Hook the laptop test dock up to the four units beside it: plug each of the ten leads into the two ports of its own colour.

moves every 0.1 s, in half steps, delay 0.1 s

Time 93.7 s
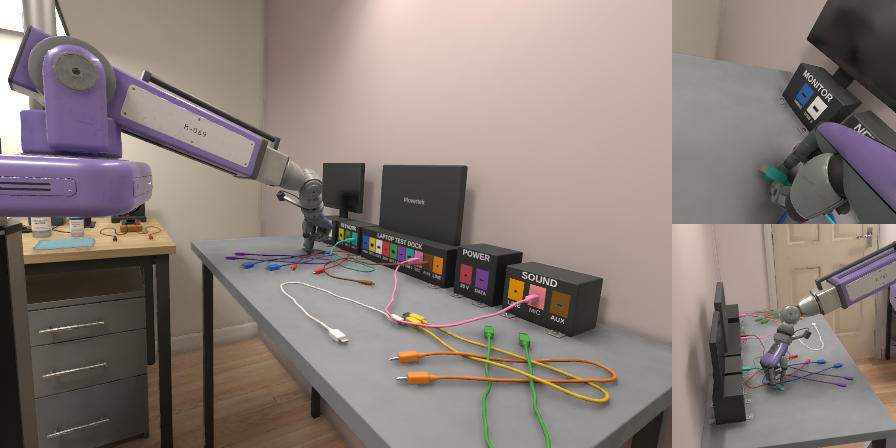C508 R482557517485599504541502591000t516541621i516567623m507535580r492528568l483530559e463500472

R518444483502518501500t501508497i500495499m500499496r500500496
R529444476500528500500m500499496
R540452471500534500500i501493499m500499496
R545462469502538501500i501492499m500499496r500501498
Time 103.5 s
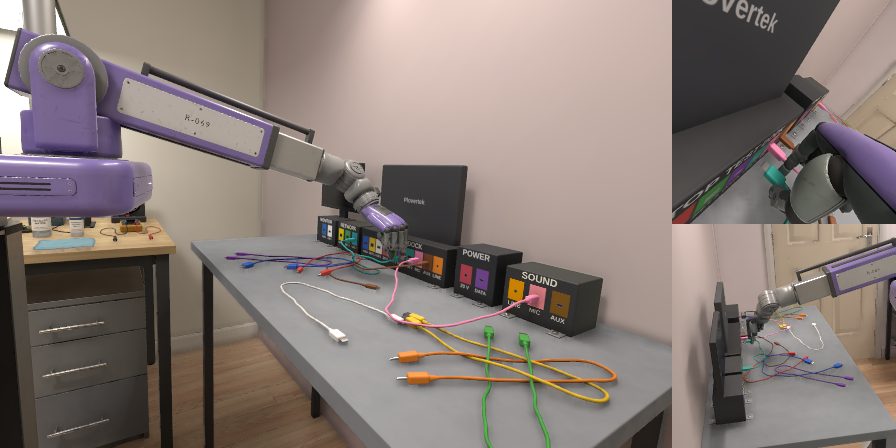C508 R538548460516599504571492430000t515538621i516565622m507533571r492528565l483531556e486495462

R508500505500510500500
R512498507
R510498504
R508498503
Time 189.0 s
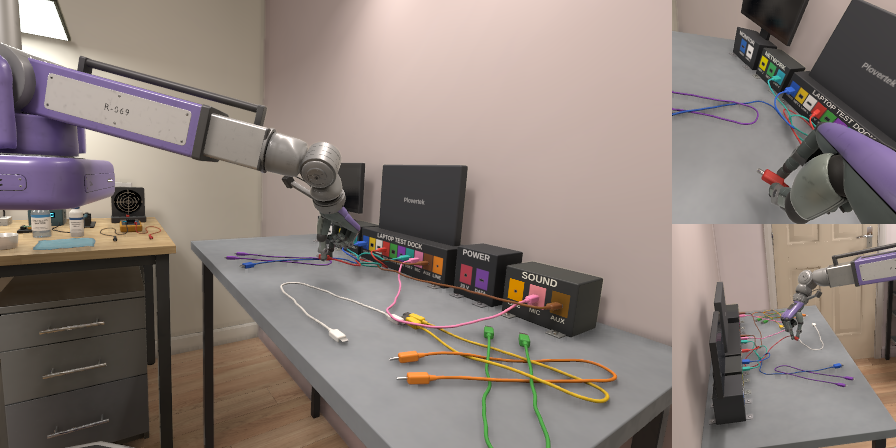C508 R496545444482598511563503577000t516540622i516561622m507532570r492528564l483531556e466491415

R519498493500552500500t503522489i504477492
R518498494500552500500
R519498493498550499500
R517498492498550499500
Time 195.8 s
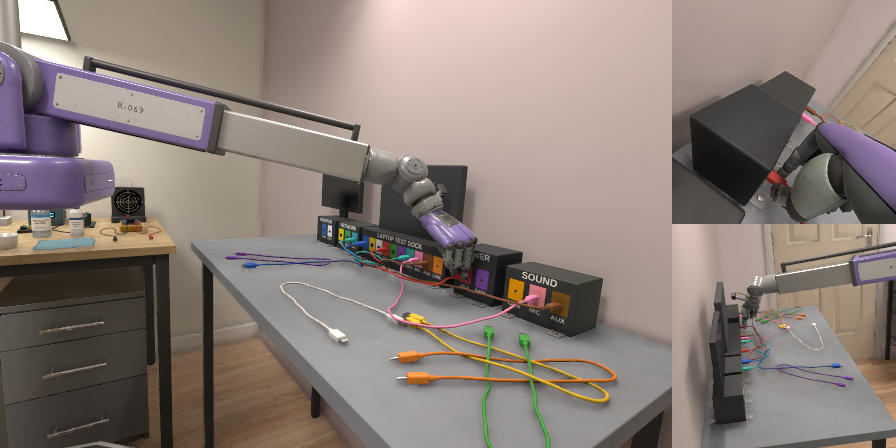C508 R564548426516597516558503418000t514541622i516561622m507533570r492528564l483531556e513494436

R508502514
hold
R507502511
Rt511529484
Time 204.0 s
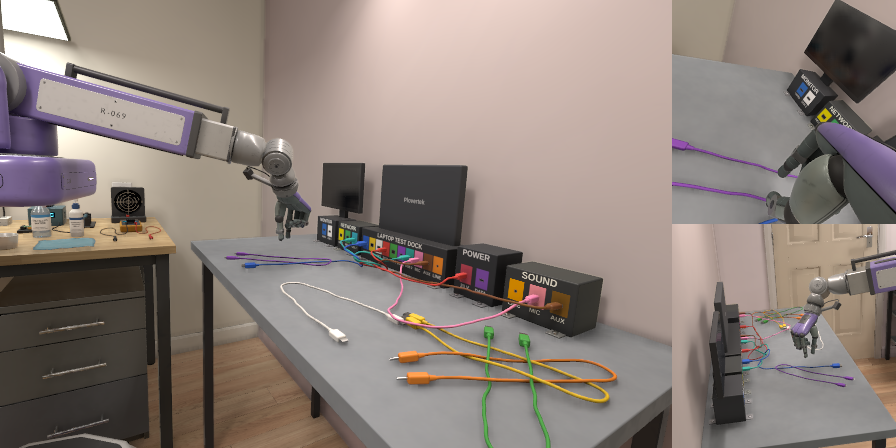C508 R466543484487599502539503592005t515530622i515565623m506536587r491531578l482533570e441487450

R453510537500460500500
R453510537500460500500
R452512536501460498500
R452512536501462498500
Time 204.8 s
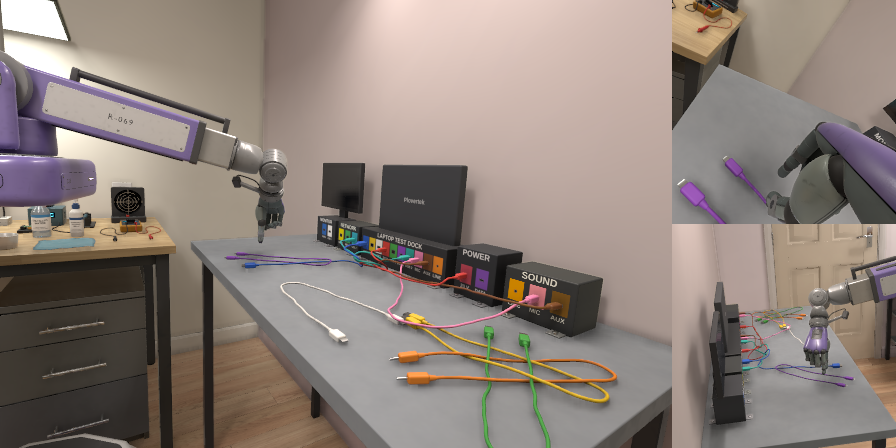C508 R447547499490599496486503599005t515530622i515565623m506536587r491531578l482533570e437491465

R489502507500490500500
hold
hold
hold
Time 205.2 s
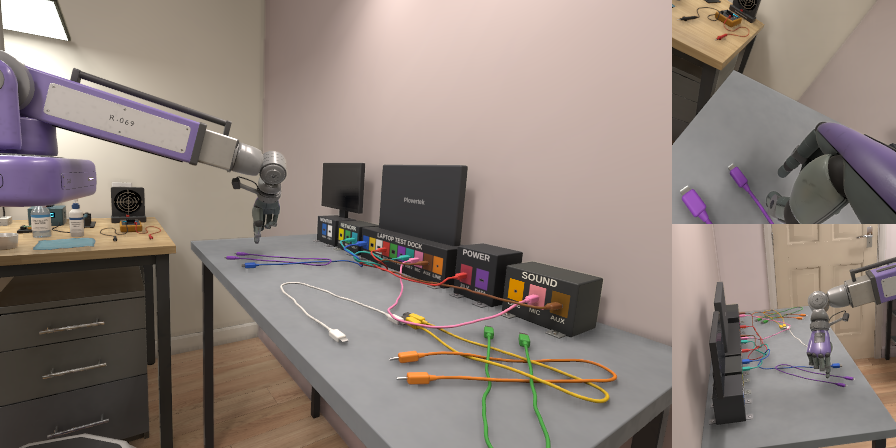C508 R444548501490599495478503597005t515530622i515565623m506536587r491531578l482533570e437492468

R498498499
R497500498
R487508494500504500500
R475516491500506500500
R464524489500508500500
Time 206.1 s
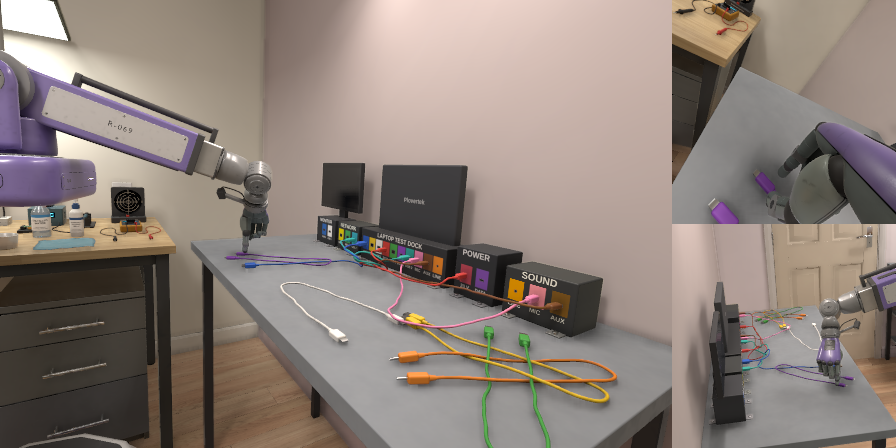C508 R436556499490599496484502599005t515530622i515565623m506536587r491531578l482533570e428497465

R493518496
hold
Rt500501501i500498500
Rt501503501i501495499
hold
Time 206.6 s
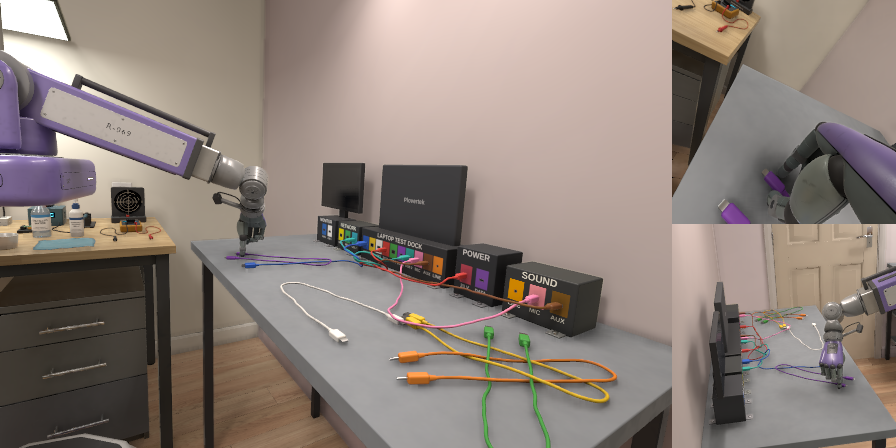C508 R435558499490599497485502599004t515531621i515564623m506536587r491531578l482533570e426500464

Rt500504500
Rt500505500i499503501
hold
hold
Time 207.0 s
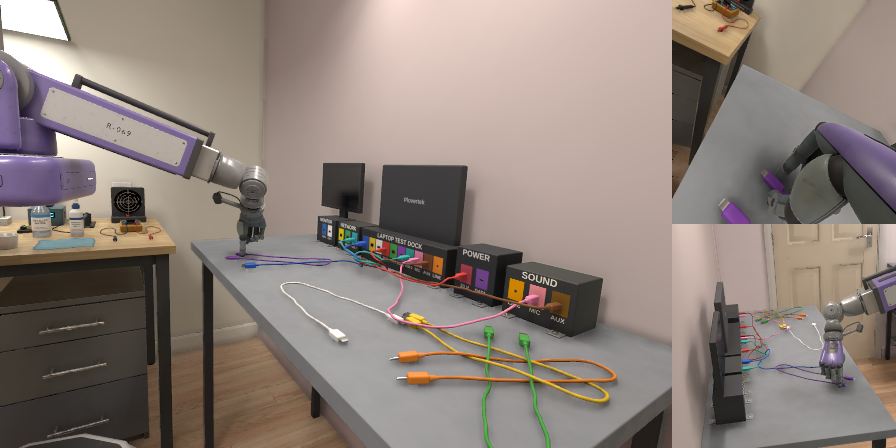C508 R435558498490599496485502599001t515532622i516561622m506536587r491531578l482533570e426499464

Rt500506500i500498500
Rt501507499i501496499
Ri501495499
Rt501507499
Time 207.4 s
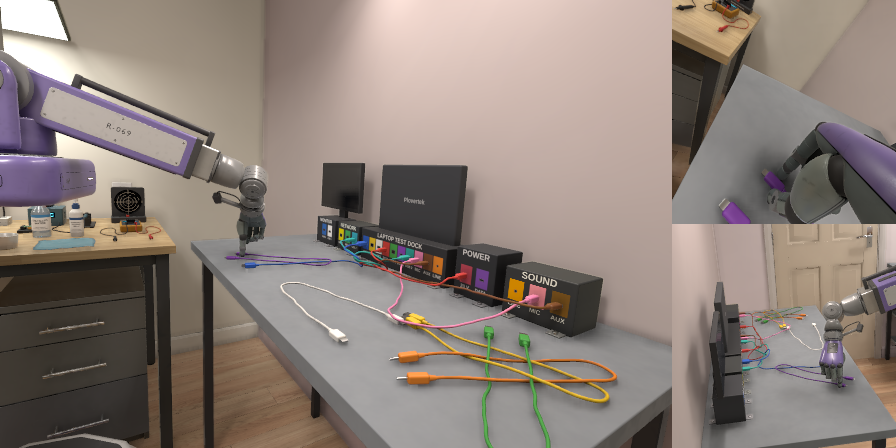C508 R435558498491599496485502599000t515534623i516561622m506536587r491531578l482533570e426499464

Rt501503498i500501500m500500499
Rt501507497i500496499m501499497r500500497l501499498
Rt501511495i501491498m501498496r500499496l502499496
Rm501498496r500499496
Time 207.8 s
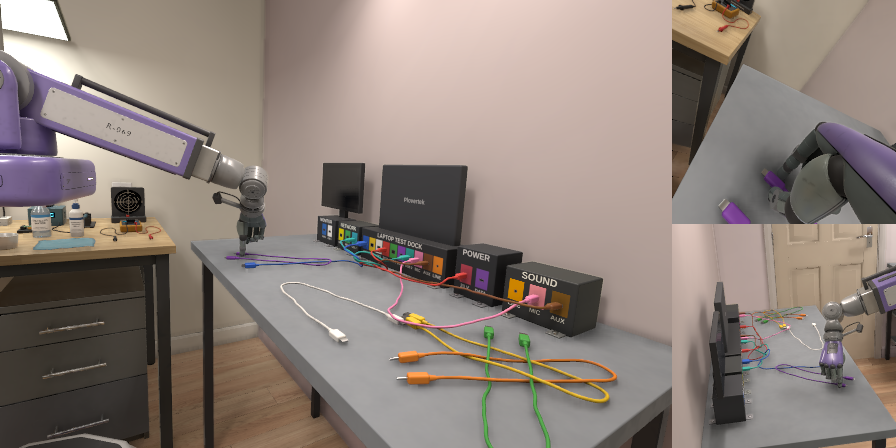C508 R435558499490599496485502599000t515536621i516561622m506536585r491531577l482532569e426499464

Rt501510497m500498496r500499496l502500496
R500504500500500500500t501510497i501490497m500498496r500499496l502499496
Rm500498496r500499496
Rm500499496r500499496l501499496
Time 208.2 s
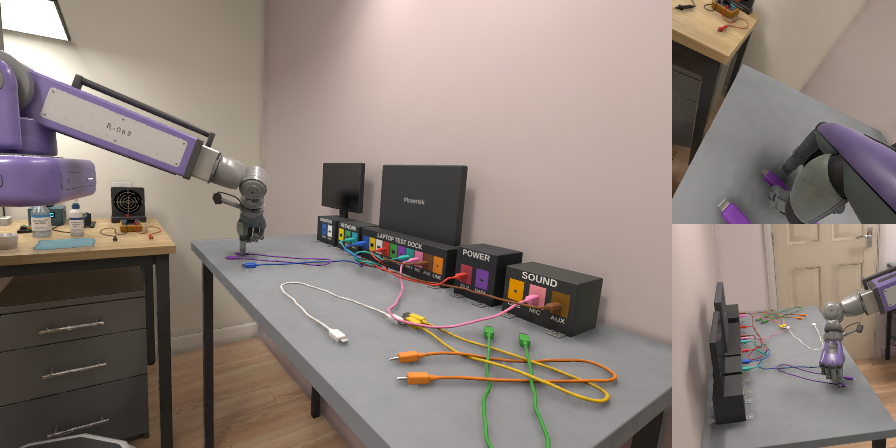C508 R435558499490599496485502599000t515537621i516560622m507533580r492530573l484531564e426500464

Ri501491498m500499496r500499496l500499496
R502498501m500499496r500499496
R503484502500502500500m500499496r500499496l500500498
R516470508499510502500m500499496r500499496l500501498
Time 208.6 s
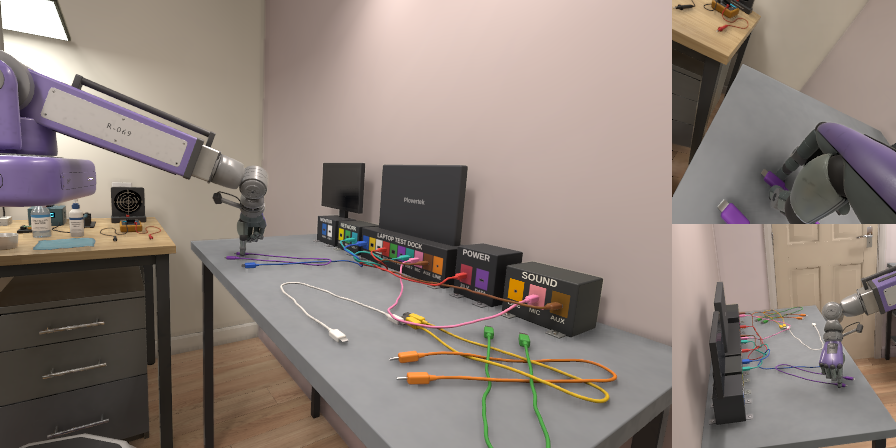C508 R435558499490599496485502599000t515537621i516560622m507532576r492529569l483530559e426499464

R535462512501518503500
R554462519501526503500m500500497r500500497
R568464526501534503500
R573468527499540502500
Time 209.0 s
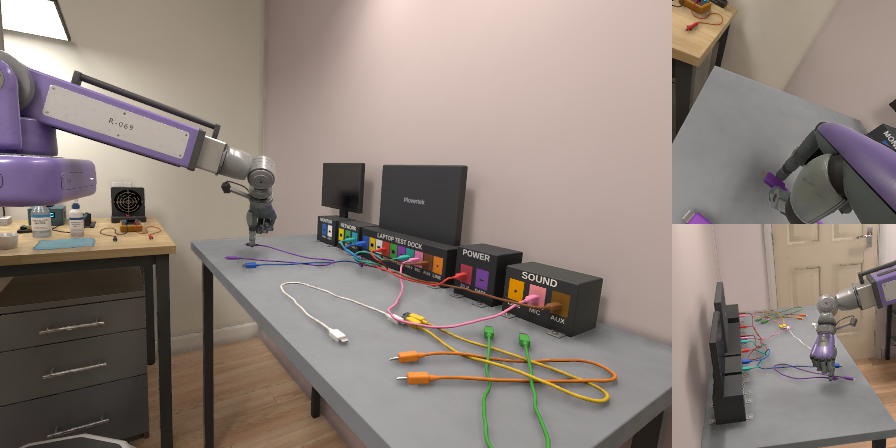C508 R443551502488599497499502600000t514536622i516559622m507531572r492528566l483531557e430494466

R571472523499540502500m500501498r500501498l501500500
R563476513501540503500
R555480506502540501500
R548486499502542501500
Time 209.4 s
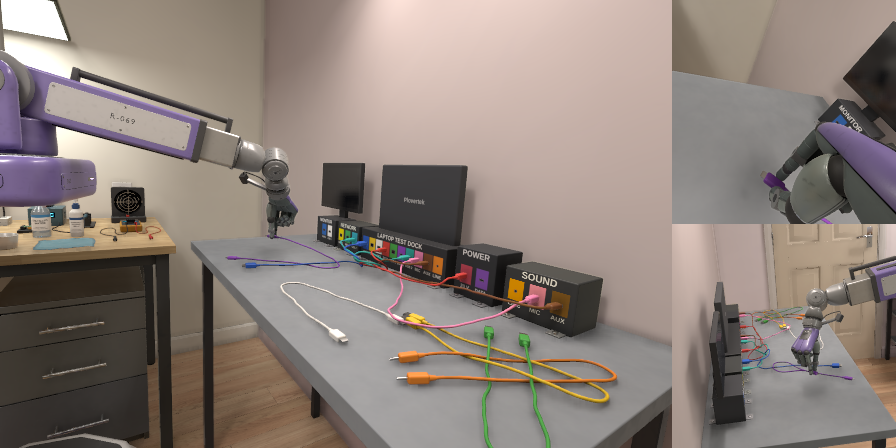C508 R457545506485599501527503596000t514536622i516559622m507532570r492529565l483531557e437490469

R541490495500542500500
R539490491500540500500
R535492489500540500500
R533492488501540498500
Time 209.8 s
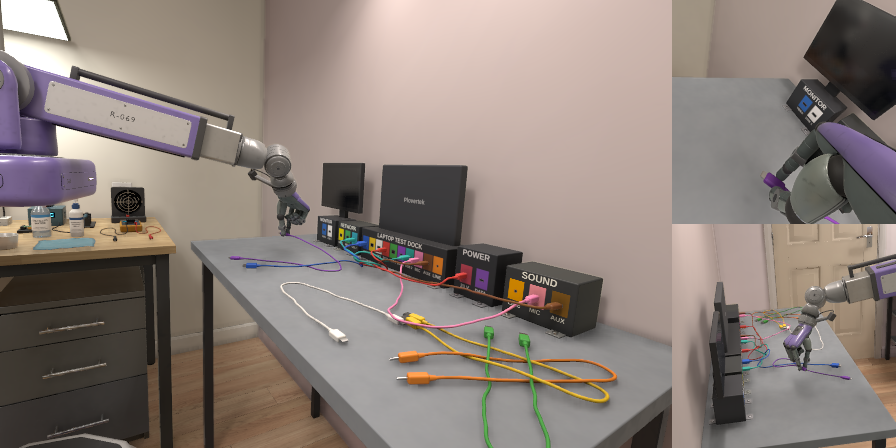C508 R466543506485599505553504585000t514536622i516559622m507532570r492529565l483531557e439488468

R532494487501540498500
R533494485500542500500
R533494485500542500500
R532492487500540500500
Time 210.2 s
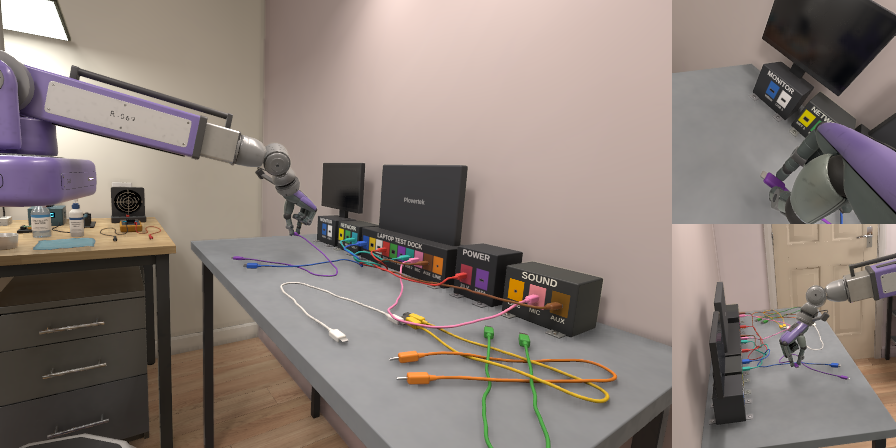C508 R473542503487599510575504566000t514536622i516559622m507532570r492529565l483531557e438488468

R532494487501540498500
R532494487500540500500
R532494487500540500500
R532494487500540500500t503510497r500500498
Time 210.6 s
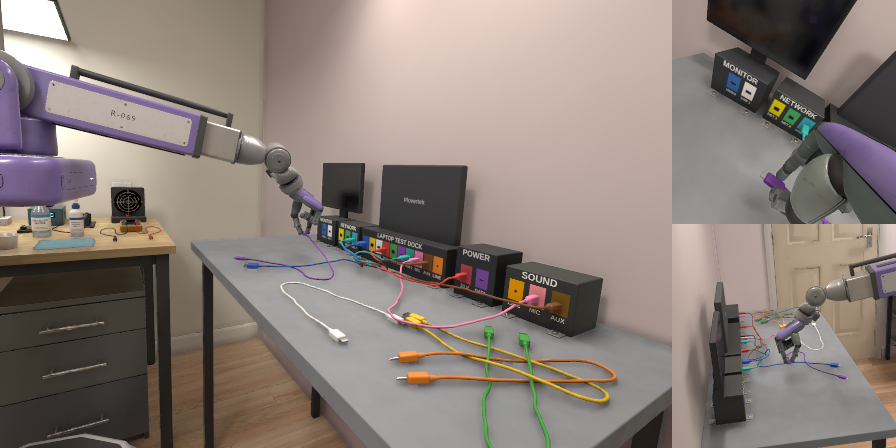C508 R479541501490599513590504543000t514536622i516559622m507532570r492529565l483531557e438487469

R531494489501540498500
R531494489501540498500
R532494487500542500500
R533494485500542500500
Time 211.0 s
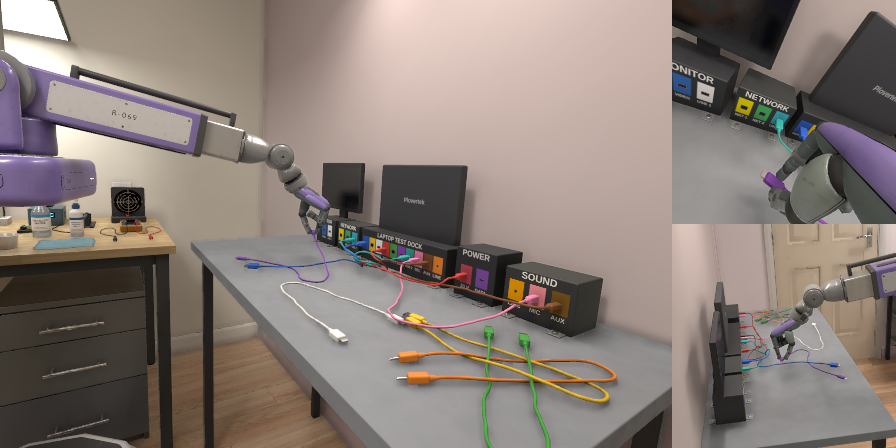C508 R486541499494599516599503516000t515536622i516559622m507532570r492528565l484531557e439486472

R535494482500540500500
R538494477501540498500
R542494467501542498500
R547496459500542500500
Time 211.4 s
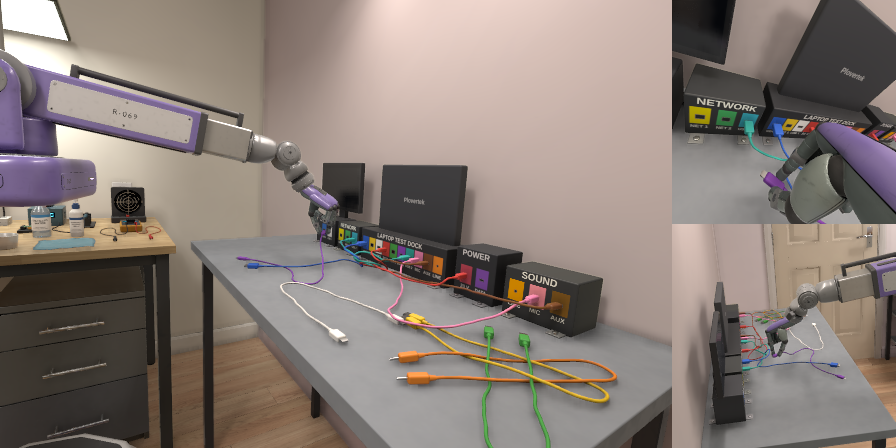C508 R494540495499598518599503487000t515536622i516559622m507532570r492528565l484531556e443486475

R552496450500540500500
R556498441500540500500
R560500431500540500500
R564500424500540500500
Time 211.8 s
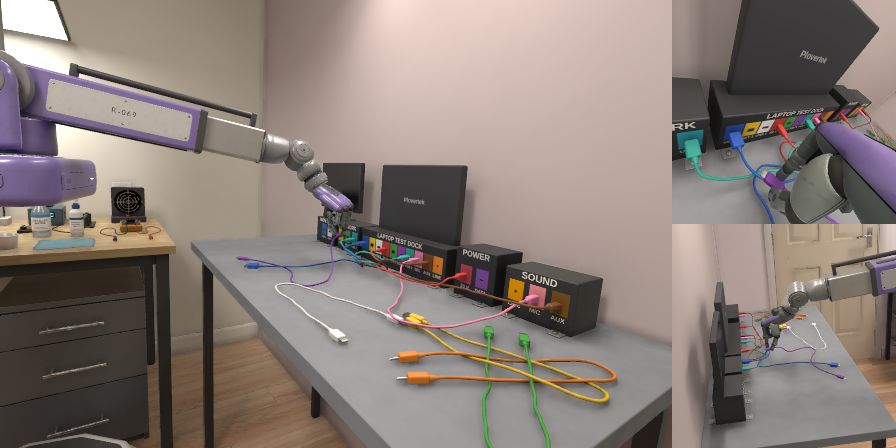C508 R505539485504598518592504460000t515536622i516559622m507532570r492528565l484531556e452485474

R567500419498540499500
R569500416498540499500
R570500414498542499500
R574502416500542500500
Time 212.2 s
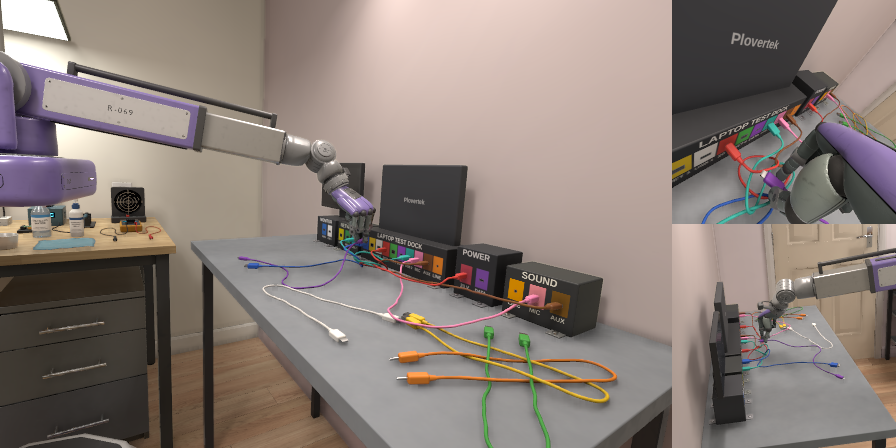C508 R519540468508598516577504436000t515536622i516559622m507532570r492528565l484531556e465486468

R579502419500540500500
R582506433498536499500
R581508457498530499500
R573510482498520499500
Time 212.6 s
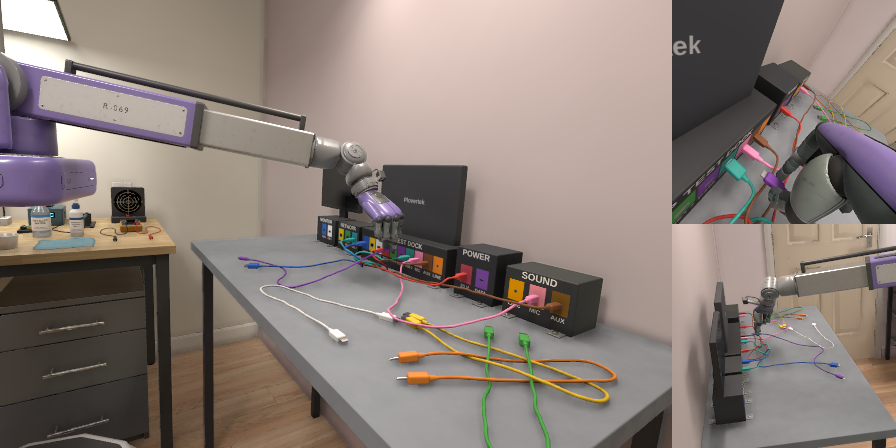C508 R535541454512598513557504418000t515536622i516559622m507532570r492528565l484531556e483487462

R556510504500510500500
R533508511
R514502508
hold
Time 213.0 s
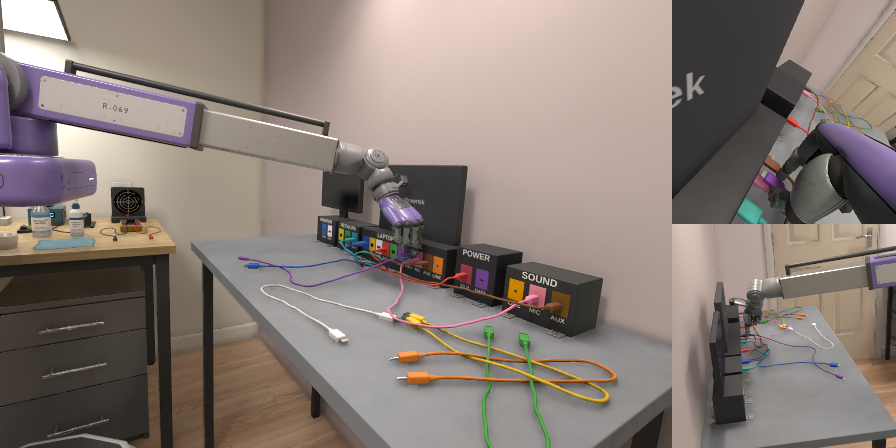C508 R545543454513598512551504414000t515536622i516559622m507532570r492528565l484531556e497489464

hold
hold
R498502499t502509497i501493498
R498506499t502507498i501495499
R498506499i501496499m500500501l500500501
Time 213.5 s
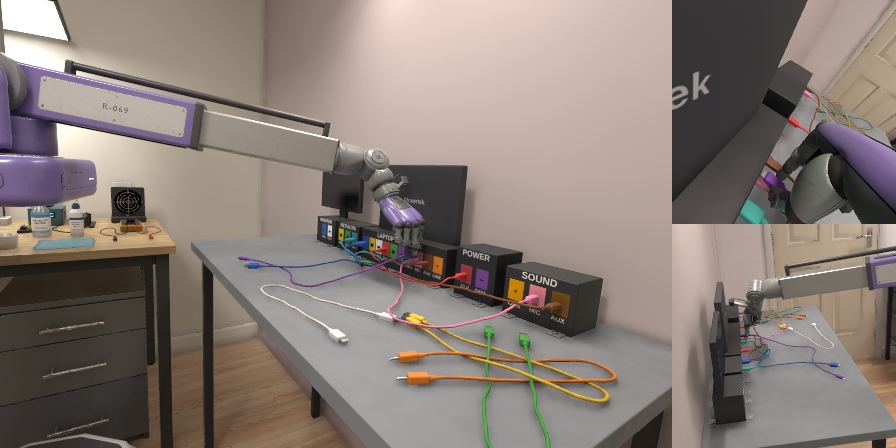C508 R545544454513598512551504414000t515536622i516560622m507532570r492528565l484531556e497490464

R498506499t501506498m500500502r499501499l500500502
R497508498t501505498i500496499m500500503r499501500l500500503
R497508498m500500503
Rt501504499i500497499m500500503r500500501l501500503
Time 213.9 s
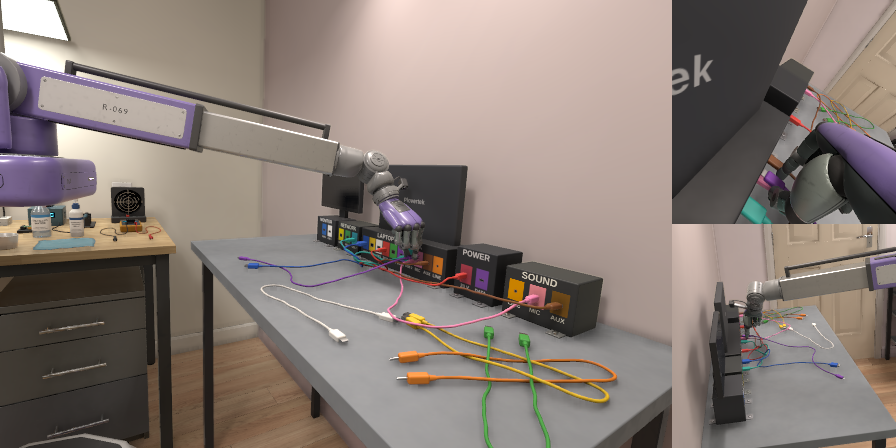C508 R545545454513598512551504414000t515536622i516560622m507532572r492529565l483531558e497491464

R498504499t500504499l501500503
Rm500501502r500500501l501500503
Rm500501502
hold
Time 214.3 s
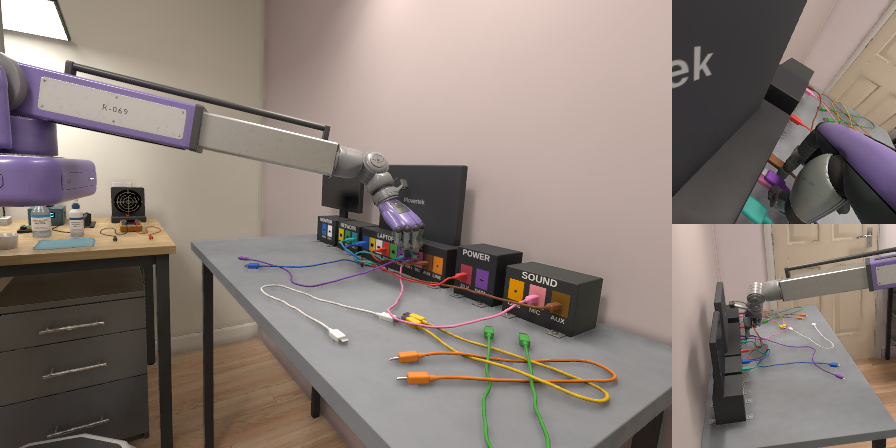C508 R545546454513598512551504414000t516536622i516560622m507533575r492529568l483531560e497492464

R495496497t500508498i501492499
R492488495t501513496i502487497m500500499r500500497
R480484494t501513495i502486496m500499497l501500499
R463488498t502515495i503484495m500499496r500500496l500500498
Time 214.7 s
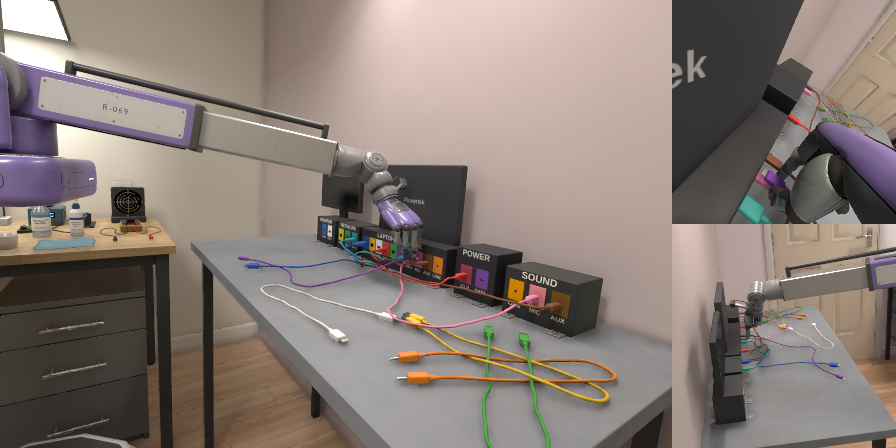C508 R544545453513598512551504414000t515537622i516559622m507533575r492529568l483531560e496491464

R453498508t502517494m500499496
R453504522m500500497r499500496l500501499
R458506533
R463504536
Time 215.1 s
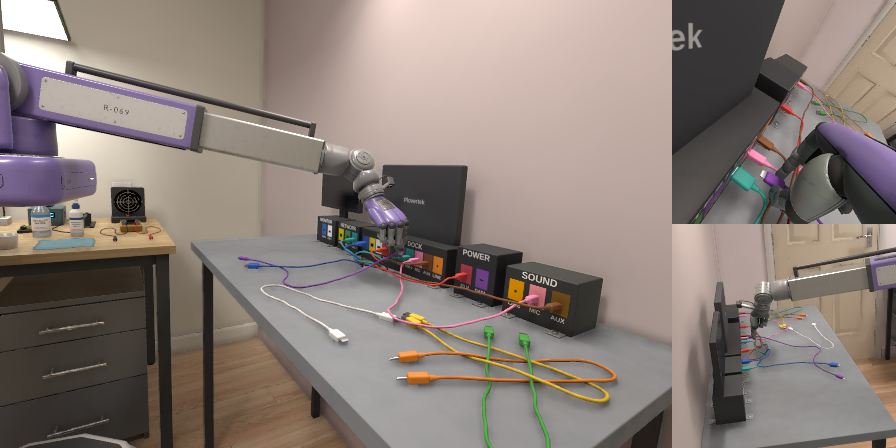C508 R536545456513598512551504414000t515537622i517559622m507532571r492529565l483531557e489490465

R470504529
R477502521
R486500515
hold
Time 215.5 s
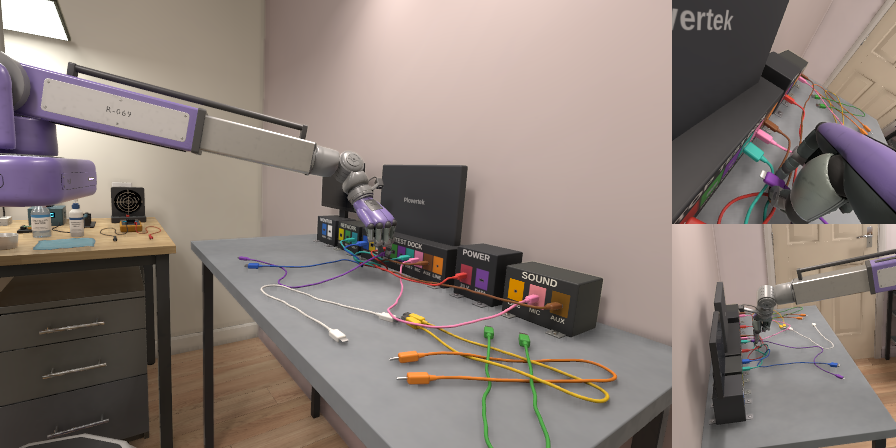C508 R530546462513598512551504414000t514537622i517559622m507533570r492529564l482531557e483492470

R498498499
hold
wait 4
R498496499
hold
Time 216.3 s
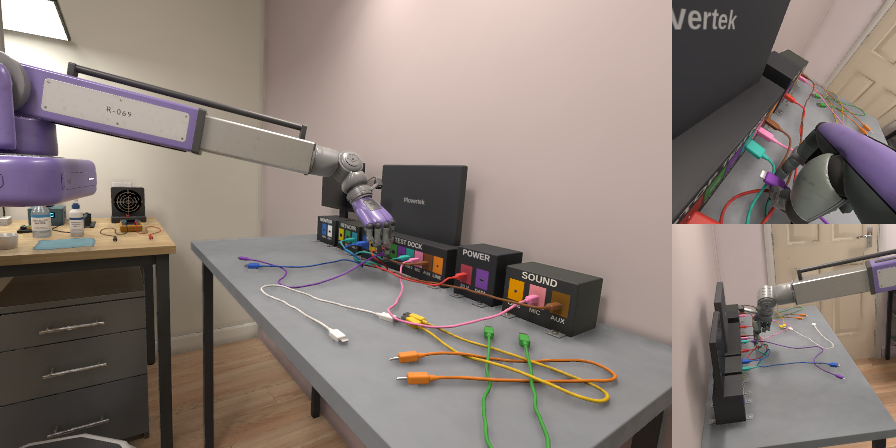C508 R530546463513598512551504414000t514537622i517559622m507533570r492529564l482531557e483492471

Rt504516494m500500499r500500498l501500500
hold
hold
hold
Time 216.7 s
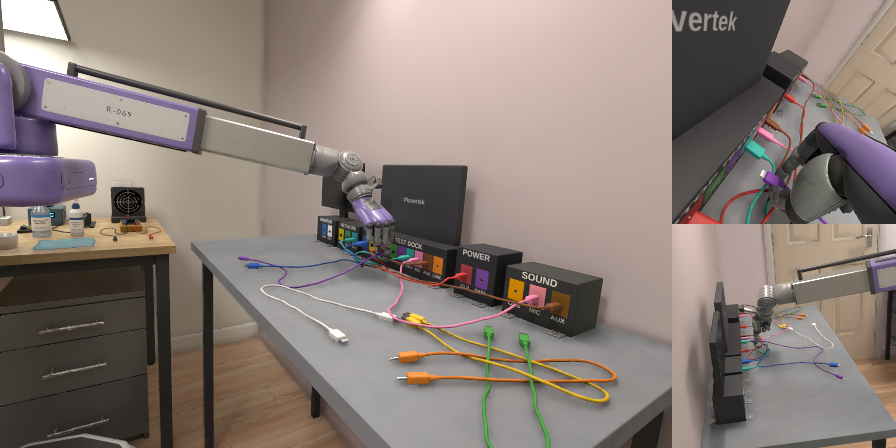C508 R530546463513598512551504414000t515537622i517559622m507533570r492529564l483531556e482491471

hold
R507502504499500502500
R515504510
R524506515498502503500
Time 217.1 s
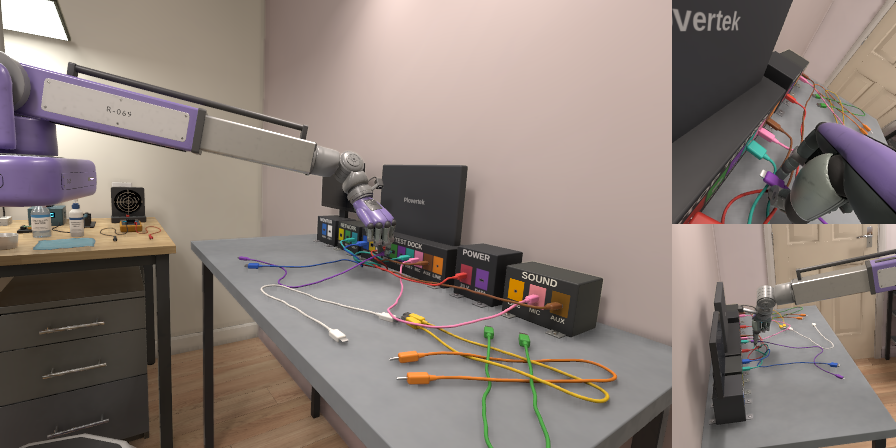C508 R531546463512599512551504414000t515537622i517559622m507533570r492529564l483531556e483492471

R525508516
R522506514498502503500
R515504510
R510500506
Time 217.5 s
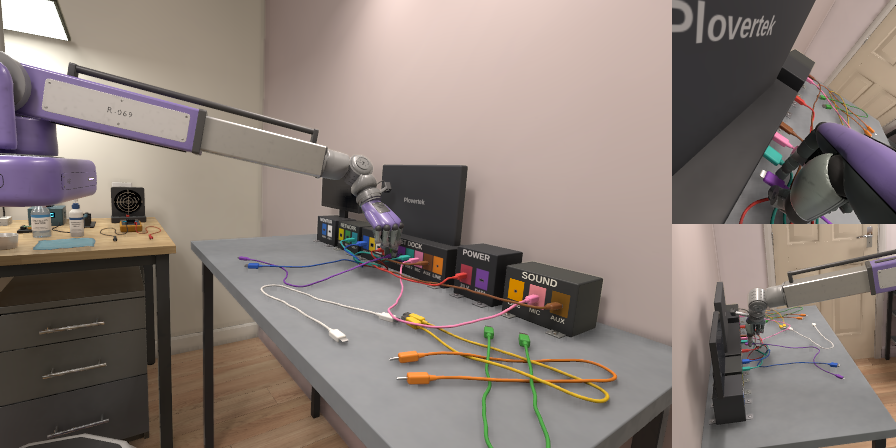C508 R536548466510599510550504413000t515537622i517559622m507533570r492529564l483531556e489493475

R508498505
R505498503
R503498502
R503498502
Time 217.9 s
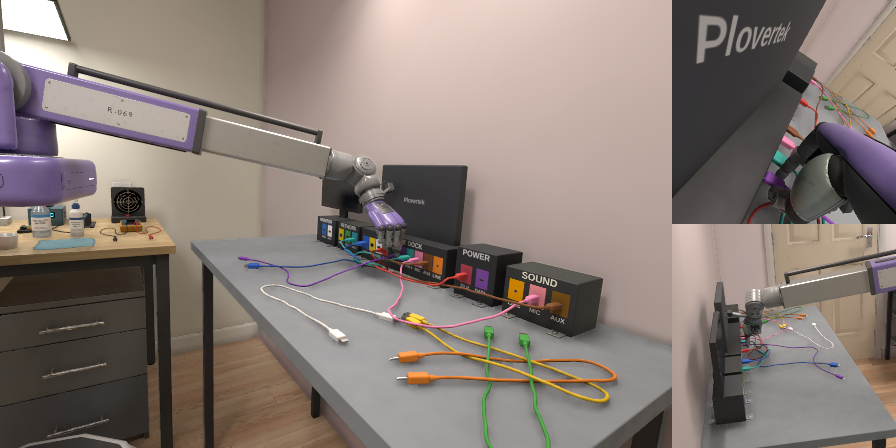C508 R538548467510599510550504413000t515537622i517559622m507533570r492529564l483531556e492493477

R505496503
hold
hold
hold
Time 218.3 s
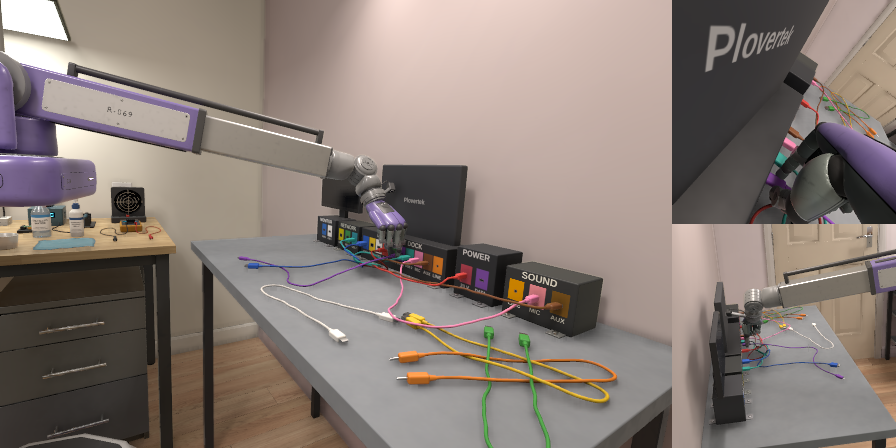C508 R538548468510599510550504413000t514538622i517560622m507533570r492529564l483531556e493493477

Rt507523489i503477491m500500501r500500499l501500502
R502498501501500498500t508530485i505470487l501500501
R502498501504502493500t508530484
R501498503507502488500i505470486
R502500504506502490500i506470487m500500499
